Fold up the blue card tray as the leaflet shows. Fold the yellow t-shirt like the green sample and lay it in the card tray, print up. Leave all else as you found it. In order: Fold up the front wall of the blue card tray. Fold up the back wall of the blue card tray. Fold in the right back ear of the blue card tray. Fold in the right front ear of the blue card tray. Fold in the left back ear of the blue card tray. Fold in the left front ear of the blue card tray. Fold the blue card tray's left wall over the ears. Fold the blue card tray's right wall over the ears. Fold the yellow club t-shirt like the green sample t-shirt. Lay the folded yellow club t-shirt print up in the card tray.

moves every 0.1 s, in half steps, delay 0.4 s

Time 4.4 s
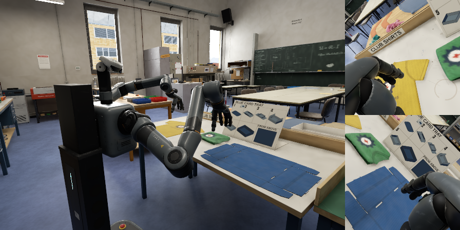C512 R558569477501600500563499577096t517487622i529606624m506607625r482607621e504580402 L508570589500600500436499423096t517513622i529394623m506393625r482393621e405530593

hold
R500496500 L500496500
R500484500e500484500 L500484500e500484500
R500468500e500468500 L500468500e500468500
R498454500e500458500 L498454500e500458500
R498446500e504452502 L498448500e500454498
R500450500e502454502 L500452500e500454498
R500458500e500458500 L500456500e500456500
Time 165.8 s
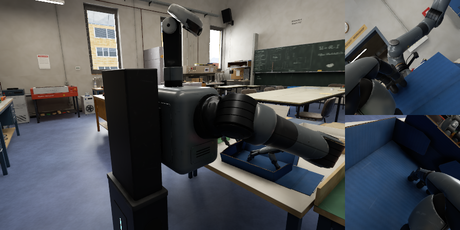C512 R621626473500600501436500577096t517463606i532630606m506631607r480630604e607560377 L588604508545571446454570555058t517490624i527416625m506416625r484416621e480572516

L504502500
L504502500500500500500i500501500
L502504502m500501500
Le500494504
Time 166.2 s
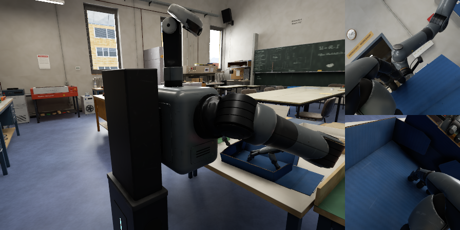C512 R621626473500600501436500577096t517463606i532630606m506631607r480630604e607560377 L590603506549565442458576549074t517498624i528407624m506408624r483409621e480574514

hold
hold
hold
Li500501500m500501500
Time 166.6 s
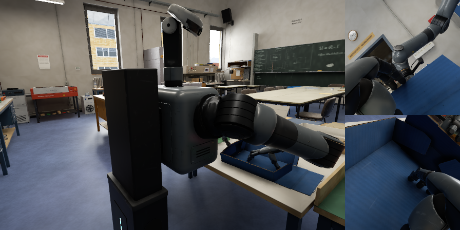C512 R621626473500600501436500577096t517463606i532630606m506631607r480630604e607560377 L590602506549564441459577549074t517498624i528409625m506407624r483409621e481575514

hold
Lm500502500
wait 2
L502508502502500504500
Rt500507506m500493503 L504512502507500505500
L504514500509500507500
L506514499509500509500i500501501
L506514499509500509500i500501501m500503501
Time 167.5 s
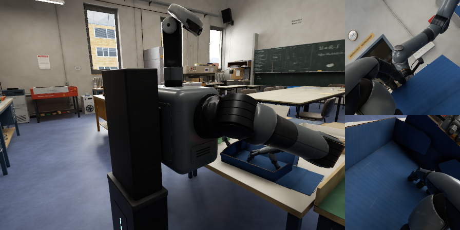C512 R621626473500600501436500577096t517463606i532630606m506631607r480630604e607560377 L590603506549564441458577549073t517498624i528409625m506408624r483409621e480574514

L506514497509500507500
L506514497509500507500i500502500
Rm500493505 L506514499507500507500m500506500
L504512502505500506500
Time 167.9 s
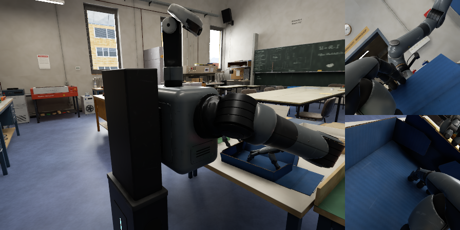C512 R621626473501600501436500577096t517463606i532630606m506631607r480630604e607560377 L590605506546570445455571554075t517498624i528408625m506406624r483409621e480573515

hold
Li500502500m500507500
L500506504m500507499
L500508504
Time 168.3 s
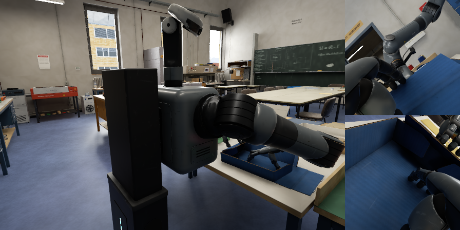C512 R621626473501600501436500577096t517463606i532630606m506631607r480630604e607560377 L591607505543575449452567557075t517498624i528408625m506406625r483409621e481571516

Rt501507505 L500510504507500507500i500502500m500507499
L502514502513500513500m500507500
L502516502516500514500m500508500
L502518504513500511500
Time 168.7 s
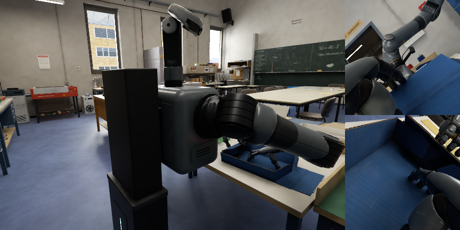C512 R621626473501600501436500577096t517463606i532630606m506631607r480630604e607560377 L591607505542575449452566557074t517498624i528409625m506407625r483409621e481571516

L502518504511500509500
L502516504509500509500
L502514504
L502510502502498504500
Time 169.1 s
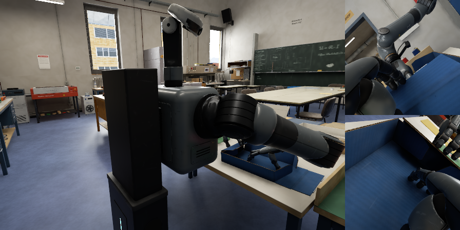C512 R621626473501600501436500577096t517463606i532630606m506631607r480630604e607560377 L591608505538581455448559562074t517498624i528409625m506407625r483409621e481569517

hold
L500508504m500507499
L502508504502500502500
L502512504505500506500i500500501
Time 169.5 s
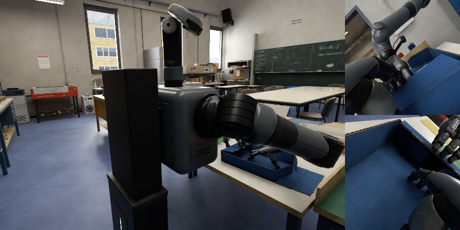C512 R621626473501600501436500577096t517463606i532630606m506631607r480630604e607560377 L591610505534585460446553565073t517498624i528409625m506408625r483409621e481568518

L502514504509500509500i500499500e503484508
L500518504511500511500m500506500
L500516504511500511500
Rm500493504 L500516504513498511500
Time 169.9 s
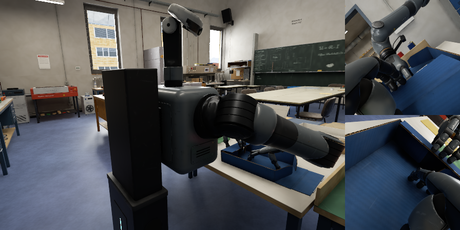C512 R621626473501600501436500577096t517463606i532630606m506631607r480630604e607560377 L591610505533586461445552566072t517498624i527410625m506409624r483409621e481568518

L501516506513498511500m500506500
Rt500506505 L499516506513500513500
L499518508513500513500
hold
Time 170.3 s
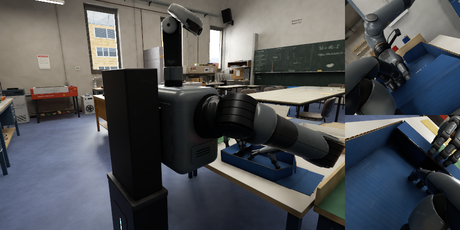C512 R621626473501600501436500577096t517463606i532630606m506631607r480630604e607560377 L591612505527590467442543569073t517498624i528409625m506409624r483409621e482565520

R502518498
Li500503501
Lm500509500
Li500504501
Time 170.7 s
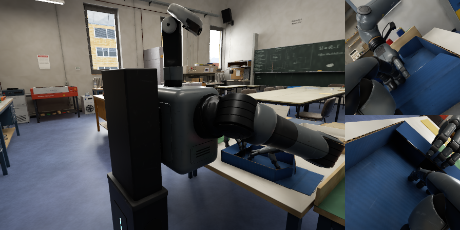C512 R621626473501600501436500577096t517463606i532630606m506631607r480630604e607560377 L590612506522594475440534572075t517498624i528407624m506407624r483409621e482562521

Rt501506505 L501516506500500504500i500505501m500510500
L499514506498500502500
L499510506496498498500i499505501m500510500
L499508506496498496500i499505501m500510500
R500518498 L495508511496500496500i499505500m500510499
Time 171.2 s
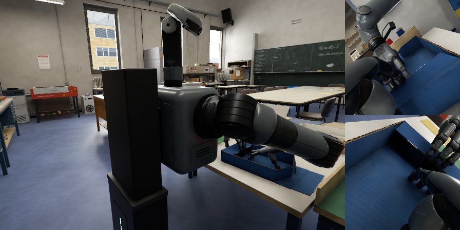C512 R621626473501600501436500577096t516463606i532630606m506631607r480630604e607560377 L590612506522594474440534572075t517498624i528406625m506406624r483409621e482562521

L493508513494500497500m500510499
L492510515494498497500
L490510517494498497500i500505500
L488508519496500496500
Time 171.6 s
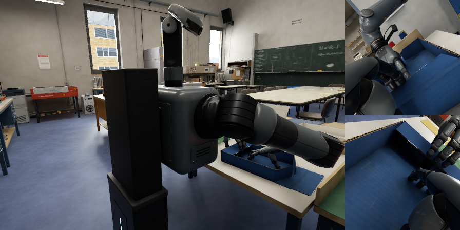C512 R621626473500600501436500577096t517463606i532630606m506631607r480630604e607560377 L590612506525592471441539571074t517498624i528408625m506408625r483409621e482563520

L486508522496500498500
Rt501506505 L486510522496500498500i499507501m500513498
L486510522m500514498
L490510517500498500500m500516498
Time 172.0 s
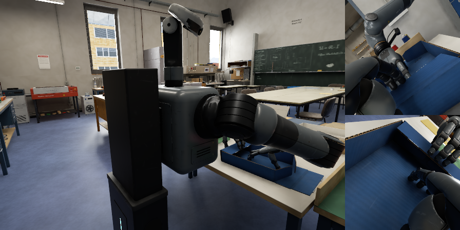C512 R621626473500600501436500577096t517463606i532630606m506632607r480630604e607560377 L589613507528590466442544569075t517498624i528407624m506407625r483409621e481565520

Rm500492504 Li499509501m500517498
hold
Li499510501m500518498
L495514511m500519497
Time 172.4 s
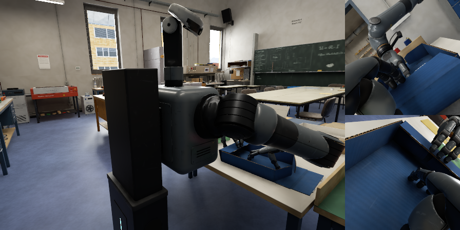C512 R621626473501600501436500577096t517463606i532630606m506632607r480630604e607560377 L588612509531588463444548568077t517498624i528406624m506404625r483409621e480566519

Rm500491504 L497514508503500506500i499511501m500520497
L500514504505500508500m500520497
L502516502507500507500m500520497
L502518502509498507500i499509500m500519497
R504518496 L504522500513498511500m500518497e507484509
L506524499516500514500
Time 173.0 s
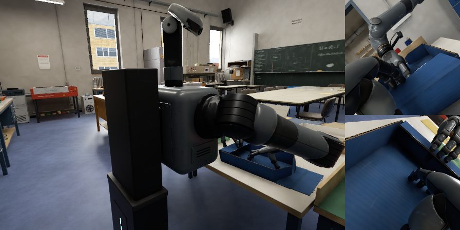C512 R621626473501600501436500577096t517463606i532630606m506632607r480630604e607560377 L588612509530588463444548567075t517498624i528407625m506405625r483409621e480566519

Rt501505504 L504528502518500518500i500505501
L502530504520498518500i500503501m500513498
L501530506520498516500i500501501m500511499
L497532508516498514500i500499501m500510499
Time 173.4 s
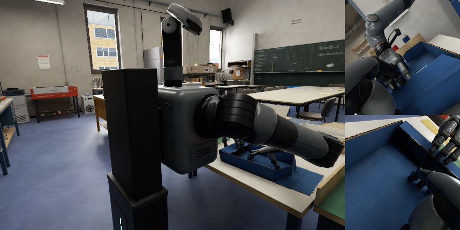C512 R621626473501600501436500577096t517463606i532630606m506631607r480630604e607560377 L589612507527591468442542569070t517498624i527412624m506411624r483409621e480564520

L497532510516498514500i500498501m500509500
L497534510516498514500i500498501m500508500
Rt502505504 L497536510i500498501m500508500
Rm500493504 L497536508507498509500i500498501m500507500
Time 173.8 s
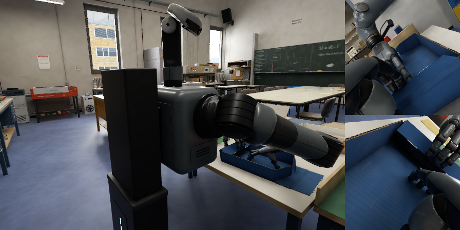C512 R621626473501600501436500577096t517463606i532630606m506631607r480630604e607560377 L589613507519596478439529574068t517498624i527414625m506414623r483409621e483560522

L499536508i500498501m500507500
Li500498500m500507500
Lt500498500i500498500m500505501r500502500
Rm500494504 L501526506503500506500t500492500i500498500m500501501r501508500
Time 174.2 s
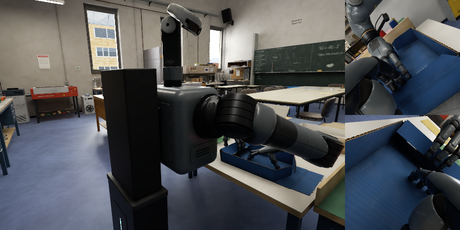C512 R621626473501600501436500577096t516463606i532630606m506630607r480630604e607560377 L589613507515598484438522575070t517498624i527412625m506412624r483409621e483558522

Rt503504504 L502518504498500504500t500495500i500499500m500501501r501506500
L504514500496498500500t500495500i500504500m500503501r500501500
L504508500494498499500r500501500
Rt502504503 L506506499494498497500
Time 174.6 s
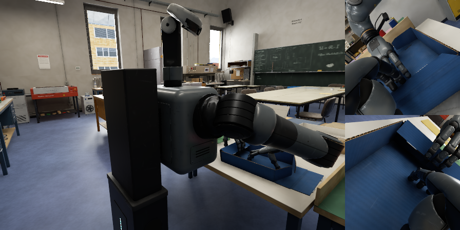C512 R621626473501600501436500576096t516464606i532630606m506630607r480630604e607560377 L589613508515598484438522575072t517498624i528408625m506411623r483409621e483558522

L508506497494500497500
Rm500495504 L508506497496500498500r500501500
L508504495496500500500
Lt500497500i500505500m500504500
